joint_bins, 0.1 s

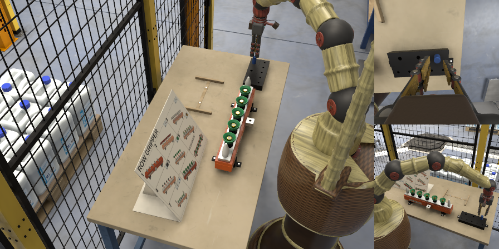R joints 38 47 23 56 0 53 -57, 622 -462 929, 0 0 -100, 32 -95 0, 34. Torso joints 303. Base. Camera -142 1054 2136, 44 -54 -72, -79 -61 -2

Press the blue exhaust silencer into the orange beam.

128 128 128 128 128 128 127 65 128 128 128 128
